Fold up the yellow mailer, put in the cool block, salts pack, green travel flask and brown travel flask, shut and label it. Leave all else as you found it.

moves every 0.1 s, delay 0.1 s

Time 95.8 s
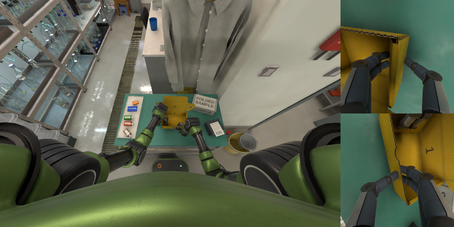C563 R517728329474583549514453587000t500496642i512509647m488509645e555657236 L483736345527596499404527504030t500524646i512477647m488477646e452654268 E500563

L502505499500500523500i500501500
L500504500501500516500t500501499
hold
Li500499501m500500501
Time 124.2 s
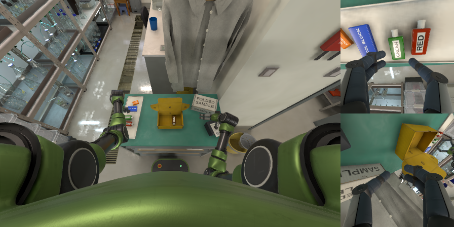C563 R562701342435565540424445466030t500476646i512523647m488523647e550657235 L399725356497600509477508403050t500534645i512467647m488467646e429645288 E500563

hold
hold
hold
L501499498
hold
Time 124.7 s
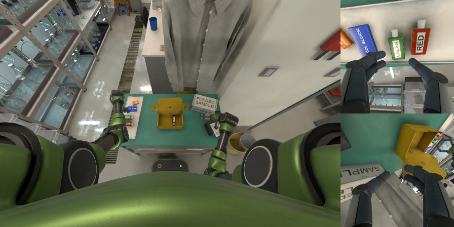C563 R562701342435565540424445466030t500476646i512523647m488523647e550657235 L399725356497600509477508403050t500534645i512467647m488467646e429645288 E500563

hold
L501499499
hold
hold
L504505501500493500500t500502500i500498500m500498500
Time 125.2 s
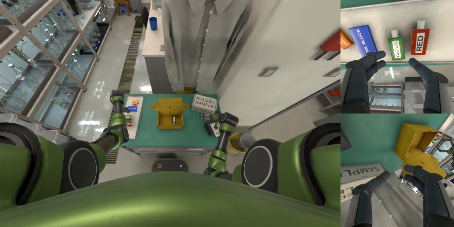C563 R562701342435565540424445466030t500476646i512523647m488523647e549657235 L399725356496600509477508403050t500534645i512467647m488467646e429645288 E500563

L508510502500486500500
L511513503501482500500
L511514503501482500500
L508517501501488500500
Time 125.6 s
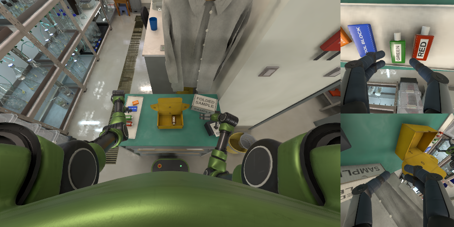C563 R562701342435565540424445466030t500476646i512523647m488523647e550657235 L401728357495600509490508401053t500536645i512465647m488466646e429643291 E500563

L504519500
L501517499
L500513499
hold
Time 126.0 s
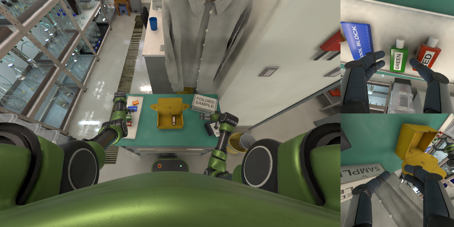C563 R562701342435565540424445466030t500476646i512523647m488523647e549657235 L403735357494599509501509400053t500536645i512465647m488466646e428641295 E500563

hold
L500500499
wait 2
Lt500496500i500504500m500504500
Lt500495500i500505500m500505500
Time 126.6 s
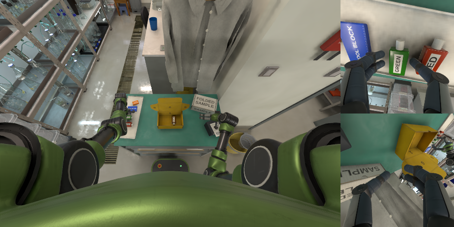C563 R562701342435565540424445466030t500476646i512523647m488523647e549657235 L403737357494599509501509400053t500536645i512465647m488466646e427640296 E500563

Li500505500
Lt500495500i500505500m500505500
Lt500495500i500505500m500504500
Li500505500m500504500
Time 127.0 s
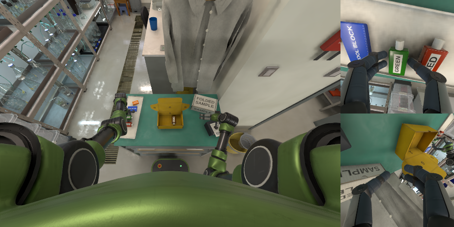C563 R562701342435565540424445466030t500476646i512523647m488523647e550657235 L403737357494599509501509400042t500530645i512471647m488471646e427640296 E500563

Lt500495500i500505500m500504500
Lt500499500i500501500m500501500
Lt500495498i500504498m500503499
Lt500490497i500508497m500507498
Lt500487496i500511497m500510498
L500500499m500509498
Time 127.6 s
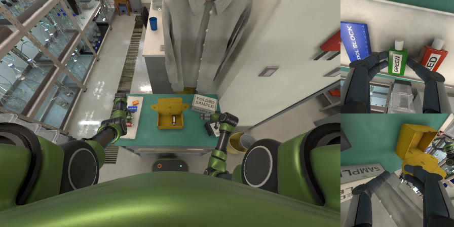C563 R562701342435565540424445466030t500476646i512523647m488523647e550657235 L403737357494599509501509400037t500527645i512474646m488474646e427640296 E500563

Lm500509498
hold
hold
L501497499
L501492499
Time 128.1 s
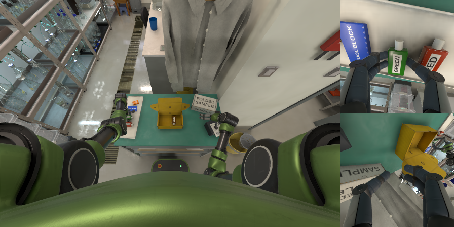C563 R562701342435565540424445466030t500476646i512523647m488523647e549657235 L403737357494599509501509400036t500527645i512474646m488474646e427640296 E500563

L500484499
L503477498500501500500
L519476494501509501500
L537478491503518502500
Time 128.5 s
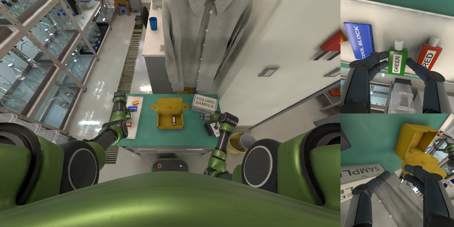C563 R562701342435565540424445466030t500476646i512523647m488523647e550657234 L404731357494599509500509400036t500527645i512474646m488474646e429642293 E500563

L550482488504525502500
L554483487504528503500
L555483487504529503500
L555483487504529503500
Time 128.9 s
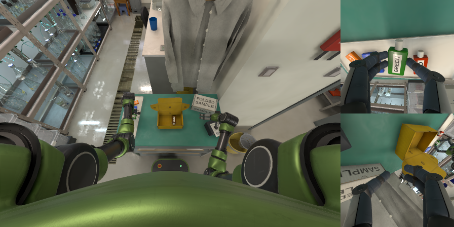C563 R562701342435565540424445466030t500476646i512523647m488523647e549657235 L420725354495599515470513406036t500527645i512474646m488474646e438650279 E500563

L554484487504529502500
L554484487504529502500
L554485487504529503500
L555485487504528503500
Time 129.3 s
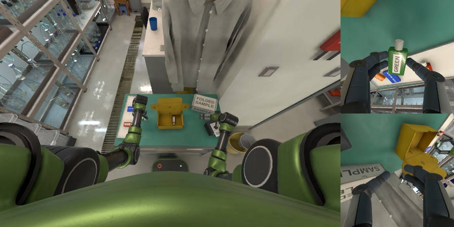C563 R562701343435565540424445466030t500476646i512523647m488523647e549657235 L440719350498598521438516423036t500527645i512474646m488474646e444654267 E500563

L555486488504528503500
L556487491504528502500
L556489495504529502500
L556492498504529502500
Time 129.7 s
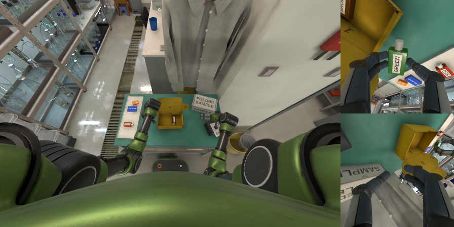C563 R562701343435565540424445466030t500476646i512523647m488523647e549657235 L460714346503596526414516451036t500527645i512474646m488474646e447656259 E500563

L557494501504529502500
L556496504505528502500
L552498506504526502500
L545499505504523502500
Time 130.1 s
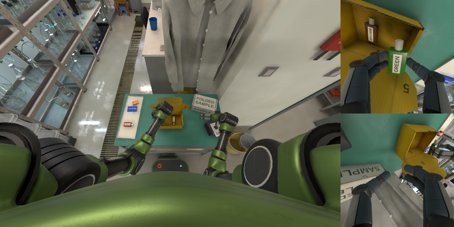C563 R562701343435565540424445466030t500476646i512523647m488523647e549657235 L481712347509595529402514485036t500527645i512474646m488474646e450656258 E500563

L529499503502515501500
hold
L502499500
hold
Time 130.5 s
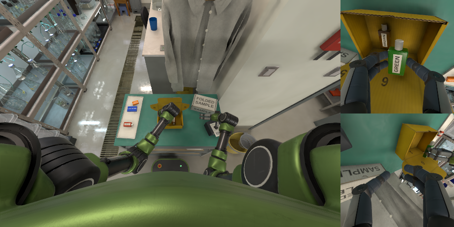C563 R561701343435565540424445466030t500476646i512523647m488523647e549657235 L491712348513595529401513502036t500527645i512474646m488474646e453655260 E500563

hold
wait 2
L499499499
hold
hold
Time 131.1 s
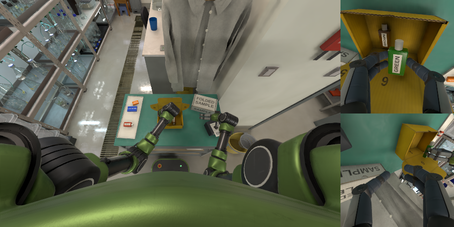C563 R562701343435565540424445466030t500476646i512523647m488523647e549657235 L491712349513595529401513502036t500527645i512474646m488474646e453655260 E500563

L499518500496500501500
L499536500491500502500
L499547501488500502500
L499546501487499502500
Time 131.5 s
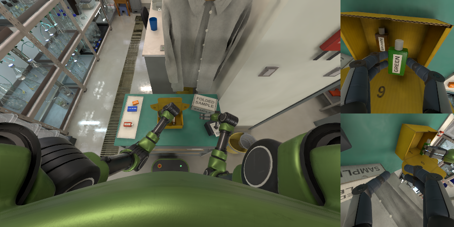C563 R562701343435565540424445466030t500476646i512523647m488523647e549657235 L491720349511597523401512501036t500527645i512474646m488474646e455655263 E500563

L500540501487499502500
L500531500488499502500
L499522499492500501500
L499514498
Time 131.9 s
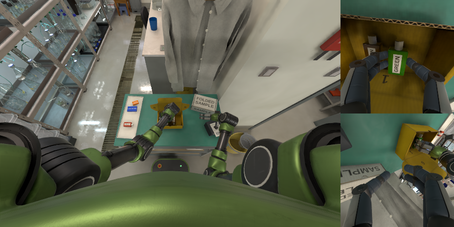C563 R561702342435565540424445466030t500476646i512523647m488523647e549657235 L491734349509599507400509498036t500527645i512474646m488474646e460651273 E500563

L499508498
Lm500510497
hold
hold
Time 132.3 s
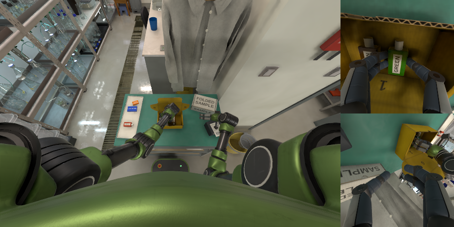C563 R562701343435565540424445466030t500476646i512523647m488523647e549657235 L491737349509599506400509498036t500527645i512474646m488474646e462649276 E500563

hold
Lt500494499i500505499m500505499
L499499499t500499500i500500501m500500501
Lt500502500i500498500m500499500
Lt500503500i500497500m500497500
Lt500504500i500497500m500496500
Lt500504500i500495500m500495500
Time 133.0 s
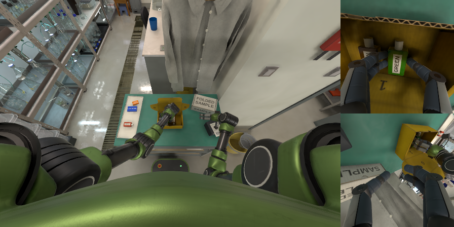C563 R562701343435565540424445466030t500476646i512523647m488523647e549657235 L490737349509599506400509498041t500529645i512471647m488472646e462649276 E500563

Lt500504500
hold
hold
Lm500499500
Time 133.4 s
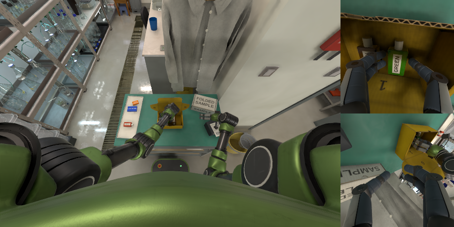C563 R562701343435565540424445466030t500476646i512523647m488523647e549657235 L490737349509599506400509498049t500534645i512467647m488467646e462649276 E500563

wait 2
L500497499
L500492499
L499484499
L499475499
L503466497
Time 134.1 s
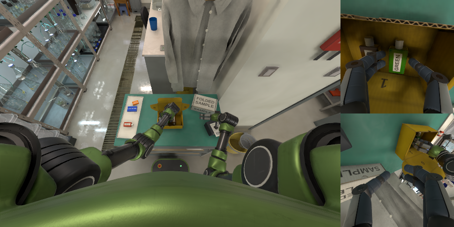C563 R562701343435565540424445466030t500476646i512523647m488523647e549657235 L491735349509599506400509498050t500534645i512467647m488467646e461650275 E500563

L510459492501500501500
L505457490
L488457491502500502500
L466466495
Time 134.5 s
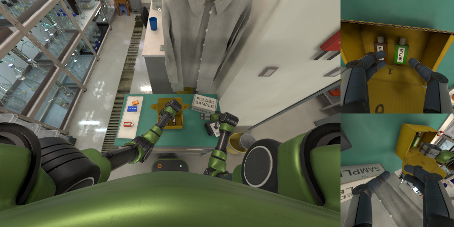C563 R562701343435565540424445466030t500476646i512523647m488523647e549657235 L493722347508599507400508498050t500534645i512467647m488467646e460651271 E500563

L448480500502499502500
L438492504
L434498507502500502500
L434500509502500502500
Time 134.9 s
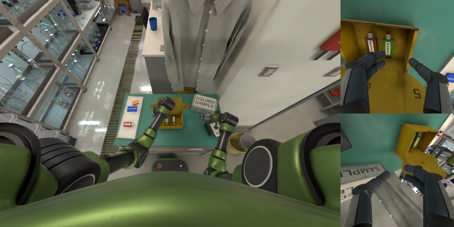C563 R562701343435565540424445466030t500476646i512523647m488523647e549657235 L477713347506599509400506498050t500534645i512467647m488467646e453654265 E500563

L436502511502500502500
L437505515503500502500
L439508519503499502500
L440510523503499502500
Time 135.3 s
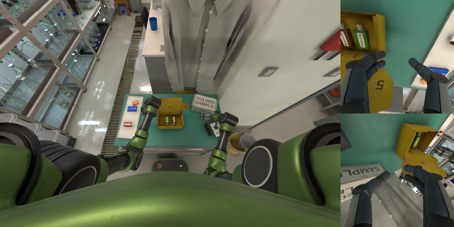C563 R562701343435565540424445466030t500476646i512523647m488523647e549657235 L454713351505599511400505498050t500534645i512467647m488467646e447655262 E500563

L442512527502500502500
L444514529502500503500
L445515530503500503500
L446515531
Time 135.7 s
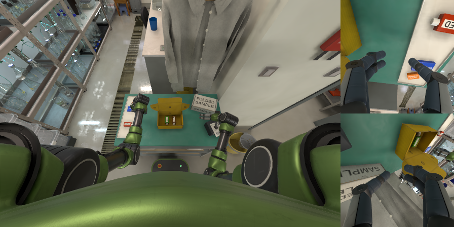C563 R562701343435565540424445466030t500476646i512523647m488523647e549657235 L433718361503599513400503498050t500534645i512467647m488467646e444654268 E500563

L446514531503499502500
L451513529
L458511525502500502500
L470507517502500502500
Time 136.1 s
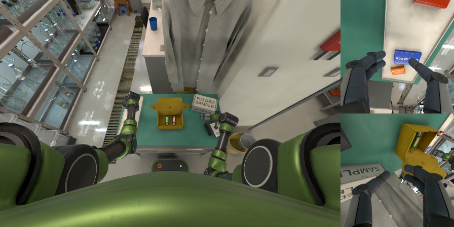C563 R562701343435565540424445466030t500476646i512523647m488523647e549657235 L414723372501599516400501497050t500534645i512467647m488467646e439650279 E500563

L484503508
hold
hold
hold
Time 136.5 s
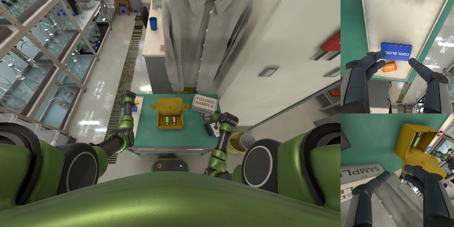C563 R562701342435565540424445466030t500476646i512523647m488523647e550657234 L407726376499599517400500497050t500534645i512467647m488467646e437648284 E500563

hold
hold
hold
L501500500
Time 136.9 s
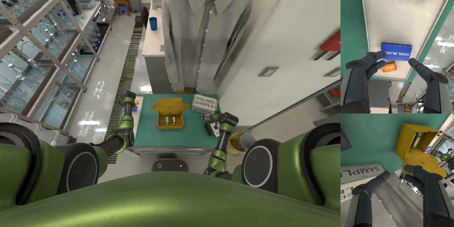C563 R562701342435565540424445466030t500476646i512523647m488523647e549657235 L407725377499598517400499497050t500534645i512467647m488467646e437648285 E500563

hold
hold
hold
L501499498t500505501i500496500m500496500
L501499498500499500500t500513501i500487500m500487500
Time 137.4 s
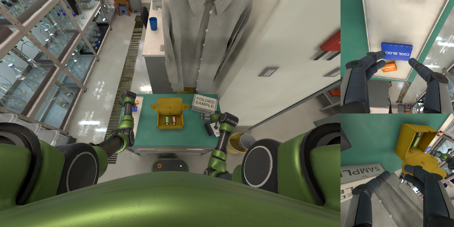C563 R562701342435565540424445466030t500476646i512523647m488523647e549657235 L407726377499598517400499497050t500534645i512467647m488467646e437648285 E500563

Lt500521500i500479500m500479500
L501499499t500522500i500477500m500478500
hold
hold
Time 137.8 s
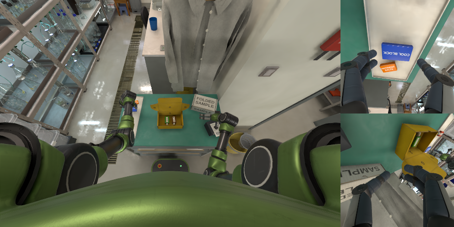C563 R562701342435565540424445466030t500476646i512523647m488523647e549657235 L407726377499598517400499496094t500556646i512445647m488445647e437648285 E500563

Lm500497500
L500501500
L500509505
L500519511501501499500
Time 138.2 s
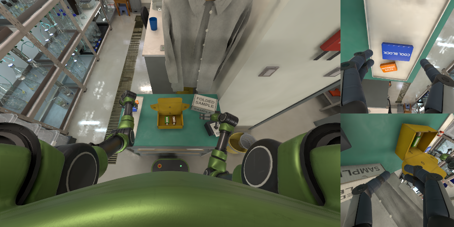C563 R562701342435565540424445466030t500476646i512523647m488523647e549657235 L407726377499599517400499496103t500560646i512440647m488441647e437648285 E500563

L500524510
L500523505
L500518500
L500513498
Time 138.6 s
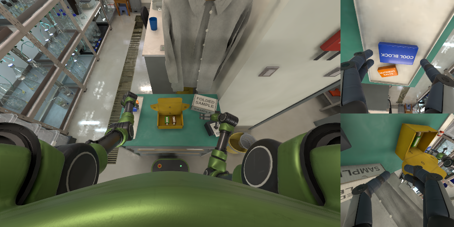C563 R562701342435565540424445466030t500476646i512523647m488523647e549657234 L407734380500598518400500497103t500560646i512440647m488440647e436644292 E500563

L500507498
hold
hold
hold
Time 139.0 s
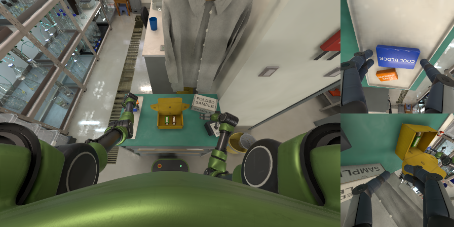C563 R562701342435565540424445466030t500476646i512523647m488523647e549657235 L407737380500598518400500497103t500560646i512440647m488440647e436642294 E500563

Lt500497500i500503500m500504500
Lt500496500i500504500
L500500499m500504500
Lt500496500i500504500m500505500
Lt500496500i500504500
Lt500496500i500504500m500505500
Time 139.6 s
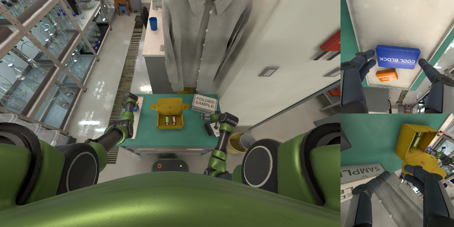C563 R562701342435565540424445466030t500476646i512523647m488523647e549657235 L407737380500598518400500497093t500556646i512445647m488446647e436642294 E500563

Lt500496500i500504500m500505500
Lt500496500i500504500m500505500
Lt500501500i500504500m500499500
Lt500498500i500501500m500502500
Lt500492500i500505500m500506500
Lt500486500i500509500m500510500
Lt500485500i500510500m500511500
Lt500485500i500512500m500513500
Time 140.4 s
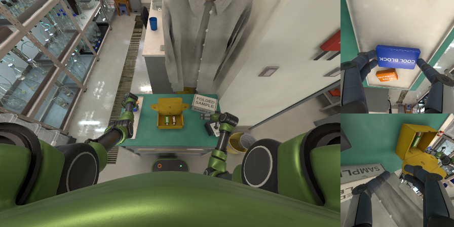C563 R562701342435565540424445466030t500476646i512523647m488523647e549657235 L407737380500598518400500497085t500551645i512449647m488450646e436642294 E500563

hold
L500500499
hold
L500497499
L500492498
L500484499
L503476496
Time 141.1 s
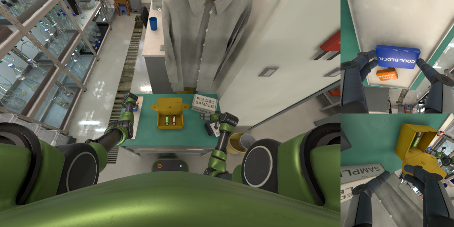C563 R562701342435565540424445466030t500476646i512523647m488523647e549657235 L407736380500598518400500497085t500551645i512449647m488450647e436642294 E500563

L516475486501500499500
L532479472
L543482463502501498500
L548482460502501498500
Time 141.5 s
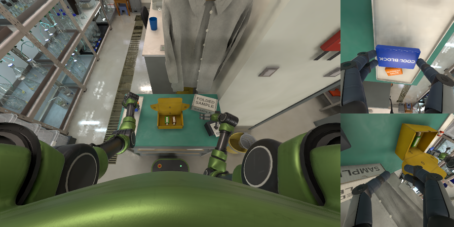C563 R562701342435565540424445466030t500476646i512523647m488523647e550657234 L414728374501598519400501497085t500551645i512449647m488450647e439648283 E500563

L550482461502501497500
L552482463502501497500
L553482466502501497500
L555482470502501497500
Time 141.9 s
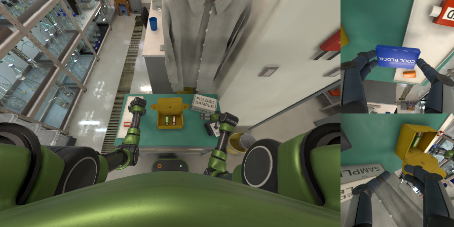C563 R562701343435565540424445466030t500476646i512523647m488523647e549657235 L432722361504598522400504499085t500551645i512449647m488450647e443655265 E500563

L557483475502501497500
L560485480502501497500
L562488485502501497500
L564491489502501497500
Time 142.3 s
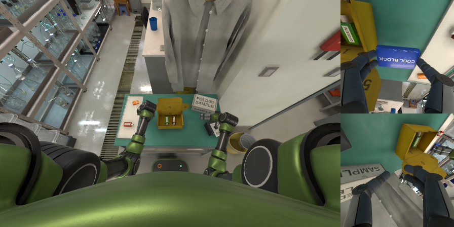C563 R562701343435565540424445466030t500476646i512523647m488523647e549657235 L453716352507597524400507500085t500551645i512449647m488450647e445657255 E500563

L565493493503501497500
L566495495502501497500
L565495495502501497500
L564495496502501496500
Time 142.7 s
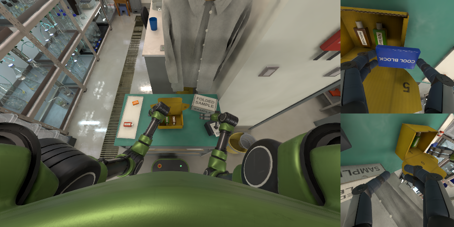C563 R562701343435565540424445466030t500476646i512523647m488523647e549657235 L476714349510596527400510501085t500551645i512449647m488450647e449656256 E500563

L558495496
L549496497502500497500
L531497497
hold
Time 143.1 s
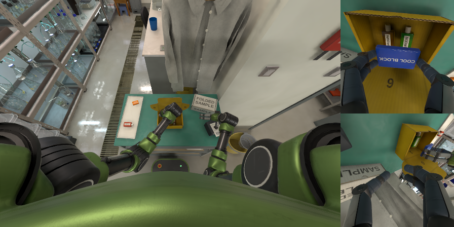C563 R561701343435565540424445466030t500476646i512523647m488523647e549657235 L496713348513595529401513502085t500551645i512449647m488450647e455655261 E500563

hold
L499499499
hold
hold
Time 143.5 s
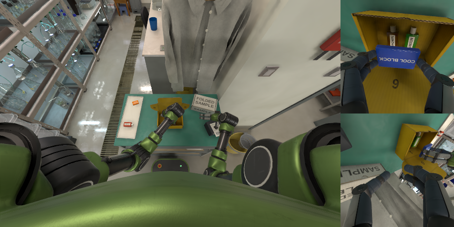C563 R562701343435565540424445466030t500476646i512523647m488523647e549657235 L498712348513595530401514502085t500551645i512449647m488450647e456654262 E500563

hold
hold
L499499499
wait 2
L499514502498500502500
L500528505495499505500
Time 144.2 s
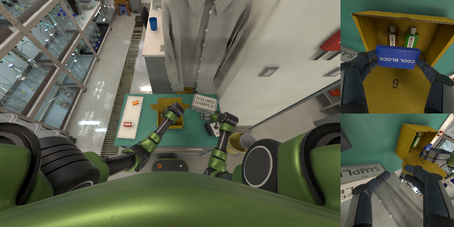C563 R562701343435565540424445466030t500476646i512523647m488523647e549657235 L498713348513595529401513502085t500551645i512449647m488450647e456654262 E500563

L500537505494499507500
L501537503494498507500
L500532500494498507500
L500525499494498506500
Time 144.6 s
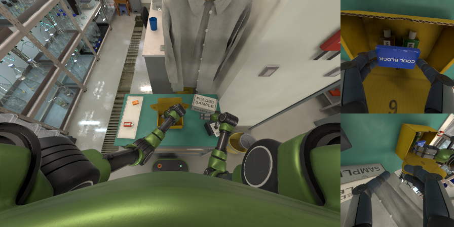C563 R562702343435565540424445466030t500476646i512523647m488523647e549657235 L498726350505597523400505499085t500551645i512449647m488450647e461652269 E500563

L500517499495499504500
L500511498
L499506498
hold
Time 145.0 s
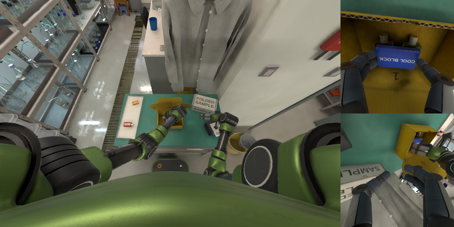C563 R561701342435565540424445466030t500476646i512523647m488523647e549657235 L498732350500598517400501498085t500551645i512449647m488450646e466649275 E500563

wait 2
Lt500489500i500509500m500509500
Lt500496500i500503500m500503500
Lt500501500i500499500m500499500
Lt500502500i500498500m500498500
Lt500503500i500497500m500497500
Lt500504500i500496500m500496500
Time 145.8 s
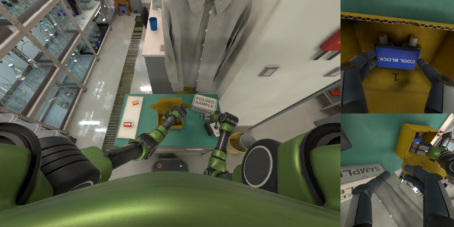C563 R562701343435565540424445466030t500476646i512523647m488523647e549657235 L498732350500598517400501498089t500553645i512447647m488448646e466649275 E500563

Lt500504500i500496500m500495500
Lm500497500
Li500499500
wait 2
L499498500
hold
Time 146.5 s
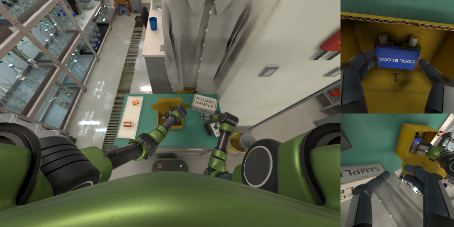C563 R562701343435565540424445466030t500476646i512523647m488523647e549657235 L498733350500598517400501498097t500557645i512443647m488444646e466649275 E500563

L499494499
L499489499
L500480499
L498471498501500499500
